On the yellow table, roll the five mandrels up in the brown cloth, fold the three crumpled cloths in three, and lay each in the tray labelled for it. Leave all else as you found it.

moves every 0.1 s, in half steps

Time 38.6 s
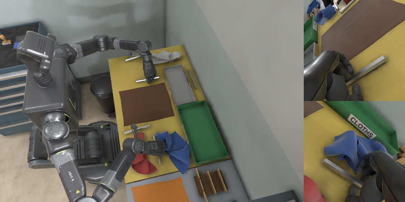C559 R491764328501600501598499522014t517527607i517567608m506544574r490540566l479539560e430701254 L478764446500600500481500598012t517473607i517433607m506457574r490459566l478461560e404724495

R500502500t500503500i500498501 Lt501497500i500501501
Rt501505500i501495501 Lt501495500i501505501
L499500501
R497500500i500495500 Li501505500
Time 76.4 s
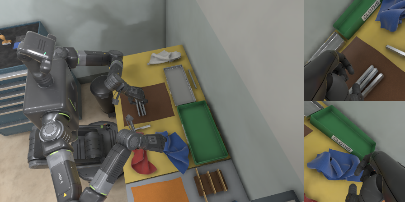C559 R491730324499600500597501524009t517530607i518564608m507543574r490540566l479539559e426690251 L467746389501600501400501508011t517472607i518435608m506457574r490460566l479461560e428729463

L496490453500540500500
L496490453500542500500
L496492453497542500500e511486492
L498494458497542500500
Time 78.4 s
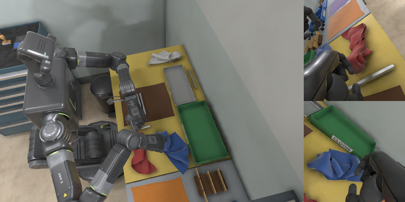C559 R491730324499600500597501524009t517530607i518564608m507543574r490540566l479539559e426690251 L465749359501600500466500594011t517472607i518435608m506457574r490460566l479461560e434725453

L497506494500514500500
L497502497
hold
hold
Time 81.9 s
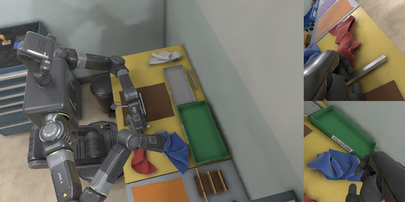C559 R491730324499600500597501524009t517530607i518564608m507543574r490540566l479539559e426690251 L464764358500600499472501596008t517470607i518436608m506457574r490460566l479461560e431732453

Li500505500
Lt500498500i501505500
Li501505500
L497500503t500498500i500502500
Lt500500499i500502499l500500499
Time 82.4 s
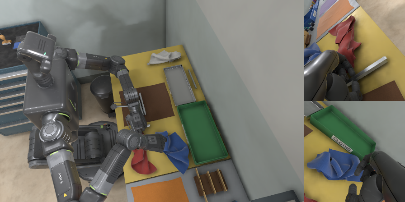C559 R491730324499600500597501524009t517530607i518564608m507543574r490540566l479539559e426690251 L464764358500600499472500596003t517467607i518441608m506457574r490460566l479461560e431732453

L497500503t501497498i501505498m500500498r500500498l500500498
Lt501495497i501506497m500500497r500500497l500500497
Lm500500497
Li501505498m500500497r500500497l501500497
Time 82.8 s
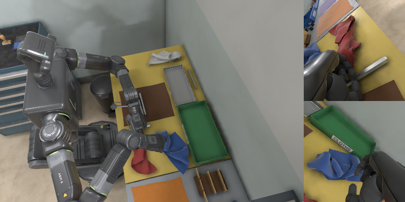C559 R491730324499600500597501524009t517530607i518564608m507543574r490540566l479539559e426690251 L464764358500600500472500596002t518466606i518442607m506457571r490460564l479460557e431732453

Lm500500497r500500497
L499500501m500500497l501499498
Lm500500497r500500497l500500498
hold
Li500506498m500500497r500500497l500500498
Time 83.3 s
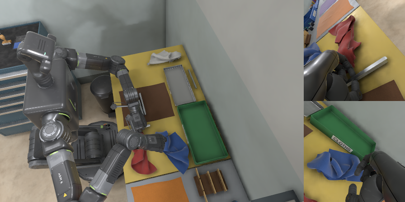C559 R491730324499600500597501524009t517530607i518564608m507543574r490540566l479539559e426690251 L464764358500600500472500596001t518466606i519442607m506456567r490460560l479460554e431732453

hold
Lt500495498i501506498m500500497r500499498l500499498
hold
hold
Lm500499499r499499499l500499499
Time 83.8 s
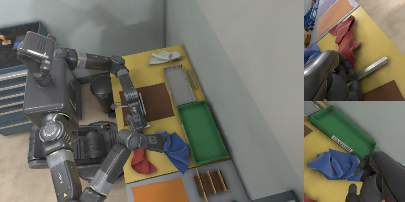C559 R491730324499600500597501524009t517530607i518564608m507543574r490540566l479539559e426690251 L464764358500600500472500596002t518466606i519443608m506456563r490459557l478459551e431732453

L497500503
hold
Lr500498499
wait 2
L499496501
L499492501
L497486500
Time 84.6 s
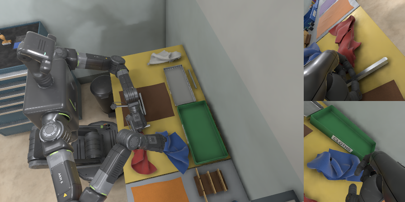C559 R491730324499600500597501524009t517530607i518564608m507543574r490540566l479539559e426690251 L464763358500600500472500596002t518466606i519443608m506456563r490457556l478458551e431732453

L497482500t500496499i500505498
L497478500m500500501r500500501l500500501
L499478501t501495498i501505497
L499478501
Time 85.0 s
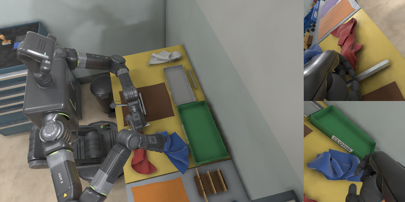C559 R491730324499600500597501524009t517530607i518564608m507543574r490540566l479539559e426690251 L464760358500600500472500596001t517466606i518443608m506456563r490457557l478458552e432730453

L499478501t501494497i501506497
L497482500
L497486500
hold
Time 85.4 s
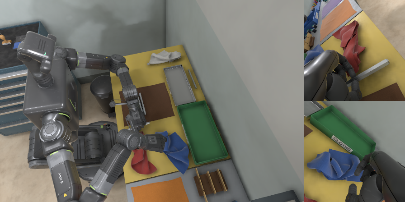C559 R491730324499600500597501524009t517530607i518564608m507543574r490540566l479539559e426690251 L464757358500600500472500596001t518466606i518443608m506456564r490457557l478458552e433729453

L499494501m500499499r500500499l500500499
hold
hold
L497484506500496500500
L497472511500490500500
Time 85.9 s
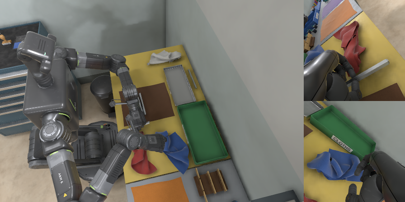C559 R491730324499600500597501524009t517530607i518564608m507543574r490540566l479539559e426690251 L464756358500600500471500596002t518466606i518443608m506455563r490457556l478458551e433729453

L498458516500486500500
L498456518500484500500
L498460521500482500500
L497474525500480500500
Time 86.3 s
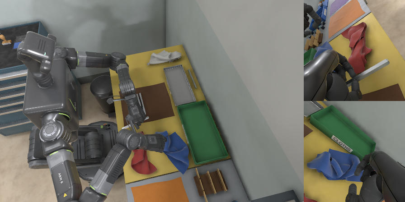C559 R491730324499600500597501524009t517530607i518564608m507543574r490540566l479539559e426690251 L464750361500600500463500593002t518466606i518443608m506455563r490457556l478458551e434726455

L498486527500476500500
L497492528500474500500
L498496533501470499500
L497496534501468499500
